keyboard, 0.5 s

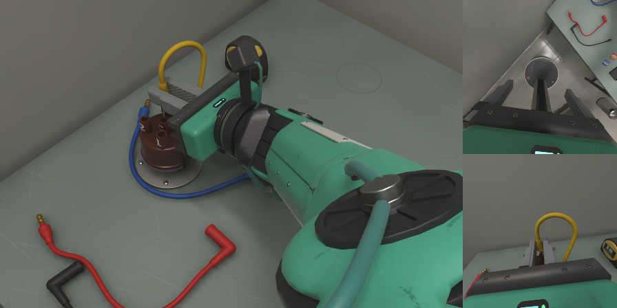R -84 489 494, -73 22 65, 67 0 75, 14. L -412 135 68, 0 100 0, 99 0 -13, 110. Camera 1458, 1 78 62, 100 -1 0

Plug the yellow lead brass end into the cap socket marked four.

R> f11 s1 x14
